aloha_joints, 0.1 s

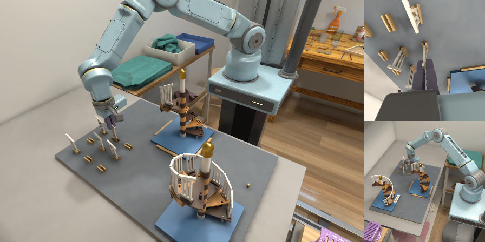R joints 35 59 21 77 -39 57 67, 632 -248 91, 0 0 -100, -100 0 0, 3. Torso joints 579. Base. Camera 939 286 566, -63 -45 -64, -57 82 -1
[0.605, 1.027, 0.359, 1.336, -0.673, 0.991, 1.169, 0.05, 0.579, 0.000, 0.000, 0.000]

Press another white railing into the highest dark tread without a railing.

[0.624, 0.979, 0.374, 1.374, -0.676, 1.007, 1.111, 0.00, 0.579, 0.000, 0.000, 0.000]
